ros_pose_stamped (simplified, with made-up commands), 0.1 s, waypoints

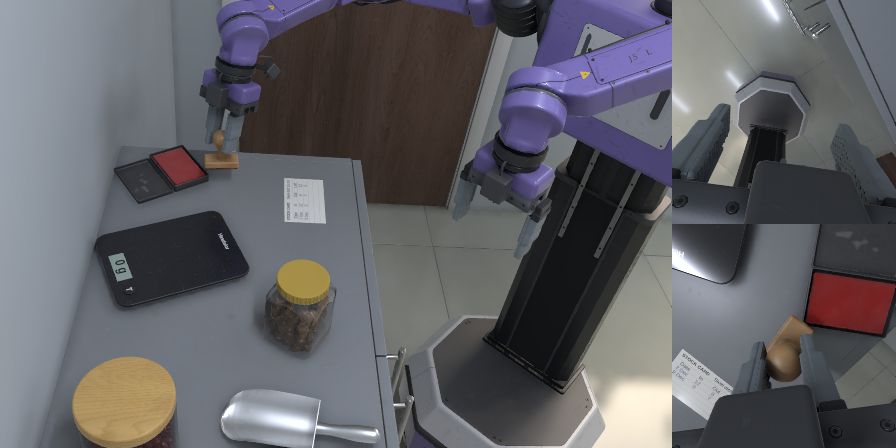R 531 -526 101, 25 4 -97, 11 -99 -1, 30. L 489 -3 223, 0 0 -100, 0 -100 0, 94. Camera 1250 277 884, -60 -44 -67, -66 74 11
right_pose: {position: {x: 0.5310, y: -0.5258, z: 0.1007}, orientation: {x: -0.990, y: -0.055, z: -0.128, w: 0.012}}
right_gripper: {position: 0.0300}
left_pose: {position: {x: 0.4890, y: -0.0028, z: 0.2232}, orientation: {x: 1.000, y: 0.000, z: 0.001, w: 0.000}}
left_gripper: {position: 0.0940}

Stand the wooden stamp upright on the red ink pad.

right_pose: {position: {x: 0.5635, y: -0.5981, z: 0.0869}, orientation: {x: -0.991, y: -0.038, z: -0.131, w: 0.005}}
right_gripper: {position: 0.0253}
left_pose: {position: {x: 0.4891, y: -0.0026, z: 0.2232}, orientation: {x: 1.000, y: 0.000, z: 0.001, w: 0.000}}
